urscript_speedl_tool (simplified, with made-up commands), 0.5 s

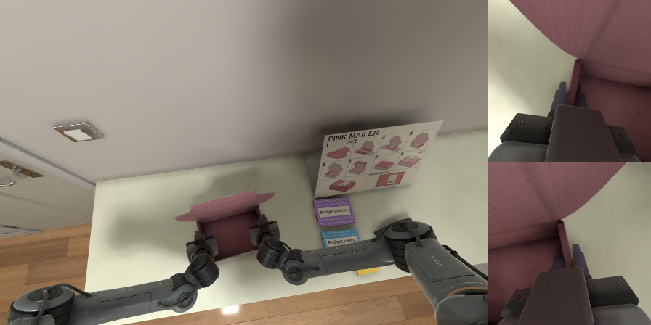R 63 879 128, -7 82 57, 98 -6 21, 16. L -161 880 74, -22 81 54, 96 8 28, 16. Base. Head -12 68. Camera 927, 0 92 38, 100 0 0

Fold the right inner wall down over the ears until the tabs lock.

right: speedl(in_tool([0.081, -0.097, 0.046, -0.02, 0.00, 0.05]), a=5)
right: rq_move(220)
left: speedl(in_tool([0.091, -0.082, 0.074, -0.04, 0.01, 0.05]), a=5)
left: rq_move(218)
set_base([0.000, 0.000, 0.000])
set_head([0.00, 0.00])
